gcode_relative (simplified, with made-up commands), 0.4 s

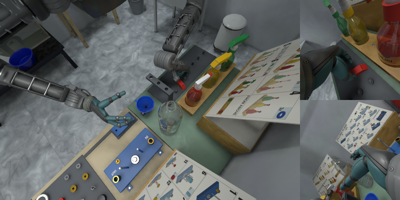R 457 -341 232, 52 86 4, 86 -52 0, 95, tips 15 -8 124, 21 101 126, 4 102 125, -13 102 121. L 479 -8 48, -2 -5 -100, -25 -97 5, 35, tips 15 -22 124, 24 -72 125, 7 -72 125, -10 -40 66. Base. Camera 693 -392 710, -34 24 -91, 73 68 -9

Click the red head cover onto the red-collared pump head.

T2 G91 G1 X2.3 Y-3.3 Z-25.7 A-2.6 B0.6 C1.1 S24.7
T2 M100 (thumb) 0.0 -4.3 0.0
T2 M100 (index) 0.1 7.1 0.0
T2 M100 (middle) -0.5 7.5 0.0
